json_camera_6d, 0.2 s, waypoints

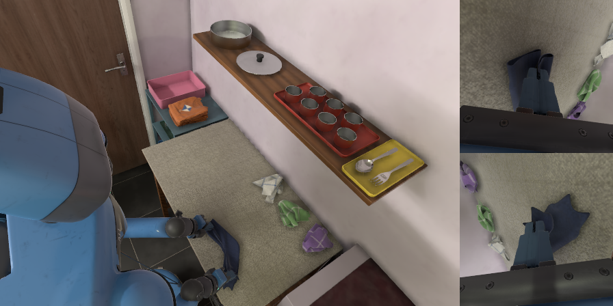R 4 481 1036, 56 14 81, -60 75 28, 2. L -92 329 1186, 51 21 83, 65 -74 -20, 3. Base. Camera 1147, 7 -66 -75
{"right": {"position": [0.004, 0.481, 1.036], "rotation": [0.571, 0.644, -0.510, -0.596, 0.752, 0.282], "gripper": 0.002}, "left": {"position": [-0.092, 0.329, 1.186], "rotation": [-0.570, -0.643, 0.512, 0.646, -0.735, -0.205], "gripper": 0.003}, "base": [0.000, 0.000, 0.000]}

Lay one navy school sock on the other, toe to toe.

{"right": {"position": [0.000, 0.488, 1.041], "rotation": [0.571, 0.641, -0.513, -0.573, 0.759, 0.309], "gripper": 0.001}, "left": {"position": [-0.097, 0.334, 1.187], "rotation": [-0.569, -0.644, 0.510, 0.637, -0.738, -0.222], "gripper": 0.001}, "base": [0.000, 0.000, 0.000]}
